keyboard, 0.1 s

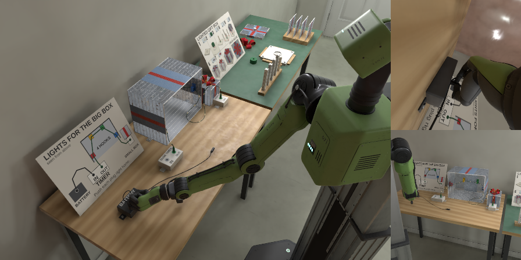R -268 1081 758, -84 26 48, -50 -3 -86, 0, tips 15 36 107, 18 55 110, 7 46 62, -10 44 56. Base. Camera 1133, 0 68 73, 100 1 0

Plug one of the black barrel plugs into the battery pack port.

> a1 r4 s1
